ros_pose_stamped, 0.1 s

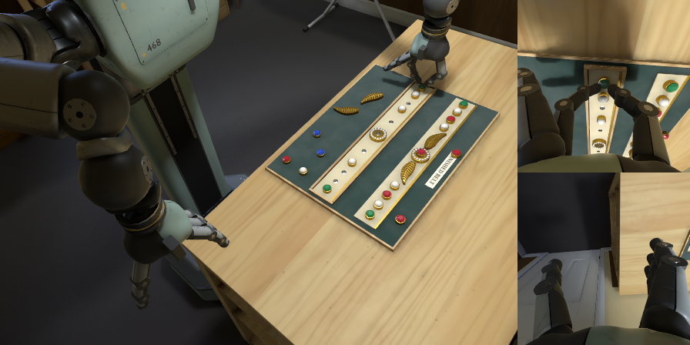R 510 -326 263, 0 0 -100, 0 100 0, 126, tips 0 -75 145, 23 74 147, 0 74 147, -23 74 147. L 488 496 51, 0 0 -100, 100 0 0, 9, tips 0 15 145, 23 -99 132, 0 -12 146, -23 -103 129. Base. Camera 849 -377 822, -51 36 -78, 71 69 -15
right_pose: {position: {x: 0.5104, y: -0.3262, z: 0.2632}, orientation: {x: 0.000, y: -1.000, z: 0.000, w: 0.001}}
right_gripper: {position: 0.1261}
right_thumb: {thumb_x: 0.0000, thumb_y: -0.0753, thumb_z: 0.1451}
right_index: {index_x: 0.0230, index_y: 0.0736, index_z: 0.1467}
right_middle: {middle_x: 0.0000, middle_y: 0.0736, middle_z: 0.1467}
right_ring: {ring_x: -0.0230, ring_y: 0.0736, ring_z: 0.1467}
left_pose: {position: {x: 0.4883, y: 0.4958, z: 0.0510}, orientation: {x: -0.705, y: -0.709, z: 0.001, w: 0.001}}
left_gripper: {position: 0.0089}
left_thumb: {thumb_x: 0.0000, thumb_y: 0.0150, thumb_z: 0.1445}
left_index: {index_x: 0.0230, index_y: -0.0991, index_z: 0.1323}
left_middle: {middle_x: 0.0000, middle_y: -0.0116, middle_z: 0.1464}
left_ring: {ring_x: -0.0230, ring_y: -0.1027, ring_z: 0.1291}
base: {forward: 0.0000, left: 0.0000, turn_left: 0.000}

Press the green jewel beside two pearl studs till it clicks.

right_pose: {position: {x: 0.5104, y: -0.3260, z: 0.2632}, orientation: {x: 0.000, y: -1.000, z: -0.001, w: 0.001}}
left_pose: {position: {x: 0.4882, y: 0.4959, z: 0.0504}, orientation: {x: -0.705, y: -0.709, z: 0.001, w: 0.001}}
left_gripper: {position: 0.0000}
left_thumb: {thumb_x: 0.0000, thumb_y: 0.0065, thumb_z: 0.1415}
left_index: {index_x: 0.0230, index_y: -0.1024, index_z: 0.1292}
left_middle: {middle_x: 0.0000, middle_y: -0.0003, middle_z: 0.1414}
left_ring: {ring_x: -0.0230, ring_y: -0.1017, ring_z: 0.1297}
base: {forward: 0.0001, left: -0.0001, turn_left: 0.000}
